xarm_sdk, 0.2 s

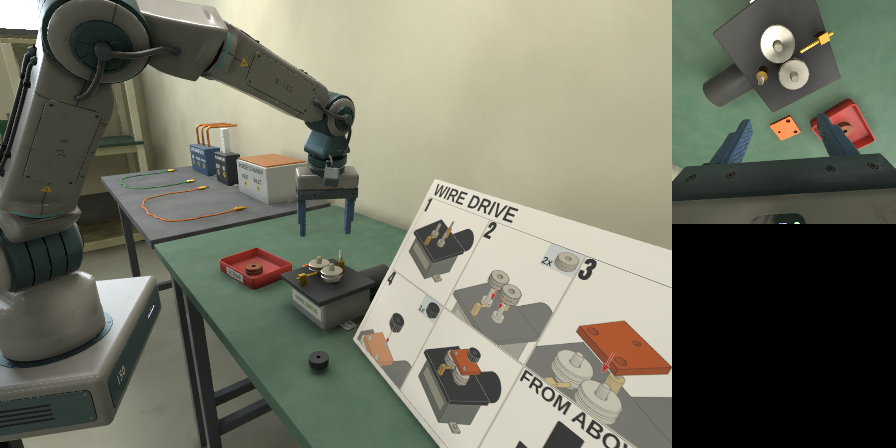R 532 81 999, -3 19 -98, -100 0 3, 78. Camera 419 -656 1256, 17 93 -32, 98 -19 -2
arm.set_servo_cartesian([531.6, 81.1, 999.1, 178.2, 11.2, -90.4])
arm.set_gripper_position(601)

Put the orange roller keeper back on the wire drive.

arm.set_servo_cartesian([531.7, 120.3, 983.5, 179.7, 9.5, -108.7])
